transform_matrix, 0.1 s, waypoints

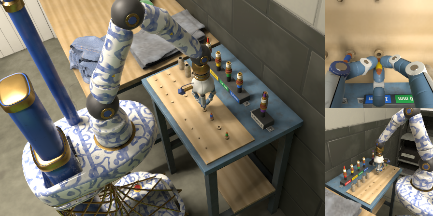R 432 -23 47, 0 0 -100, 52 86 0, 5, tips 0 -11 146, 9 5 146, -9 5 146. Base. Camera 1 -877 1101, 19 65 -74, 89 -43 -14
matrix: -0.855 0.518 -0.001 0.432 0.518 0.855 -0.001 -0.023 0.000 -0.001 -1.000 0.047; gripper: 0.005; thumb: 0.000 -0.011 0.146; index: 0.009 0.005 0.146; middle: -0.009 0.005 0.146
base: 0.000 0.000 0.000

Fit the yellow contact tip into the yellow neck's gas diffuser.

matrix: -0.855 0.519 -0.003 0.468 0.519 0.855 -0.001 0.004 0.002 -0.002 -1.000 0.107; gripper: 0.000; thumb: 0.000 -0.004 0.142; index: 0.000 0.000 0.141; middle: 0.000 0.000 0.140
base: 0.000 0.000 -0.001
